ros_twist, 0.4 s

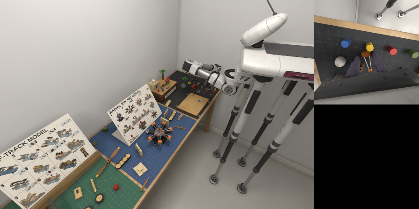R 366 -367 24, 0 0 -100, -15 99 0, 39. Base. Camera 355 1085 965, 31 -70 -65, -92 -38 -3

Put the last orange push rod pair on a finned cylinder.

twist: {linear: {x: 0.000, y: 0.000, z: -0.024}, angular: {x: 0.00, y: 0.00, z: 0.00}}
gripper: {position: 0.039}
cmd_vel: {linear: {x: 0.000, y: 0.000}, angular: {z: 0.000}}
